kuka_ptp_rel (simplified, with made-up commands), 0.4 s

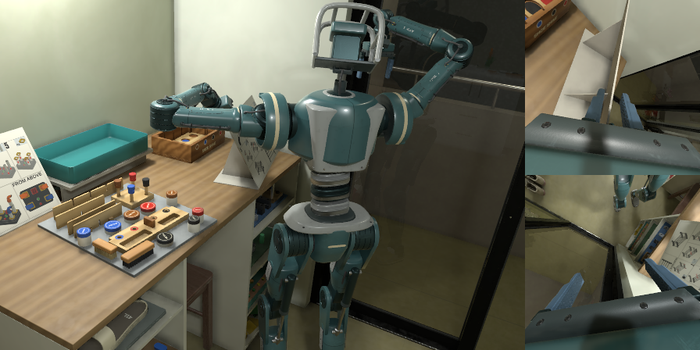R joints -7 132 43 106 -39 102 -139, 319 -268 472, 0 0 -100, 0 100 0, 110. L joints 125 86 -124 120 -63 44 7, 438 256 259, 42 -63 -65, -40 -77 50, 29. Torso joints 490. Base. Camera -1299 623 869, 87 -26 -43, -25 -97 7

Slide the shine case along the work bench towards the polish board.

L: PTP_REL {A1 1.97, A2 -0.30, A3 3.44, A4 -3.71, A5 3.58, A6 5.76, A7 -1.14}
